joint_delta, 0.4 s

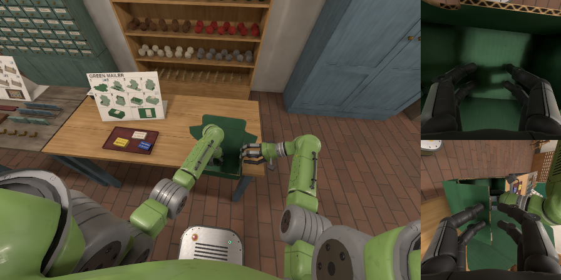R joints 17 -26 86 29 97 -125 -55, 469 -109 161, 5 81 -58, 4 58 81, 23, tips 19 -20 146, 18 19 147, -18 20 146, -18 -19 146. L joints -20 -4 52 42 35 -110 -34, 498 44 18, 0 0 -100, 0 100 0, 50, tips 18 33 146, 18 -33 146, -18 -34 146, -18 33 147. Torso joints 748. Base. Camera 101 9 804, 56 7 -82, 12 -99 0

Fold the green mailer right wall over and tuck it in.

R498536425482523539436501i500501499m500500500r500501500 L496503489496488509500510t500500500i500490502m500496501r500501500 B500500500
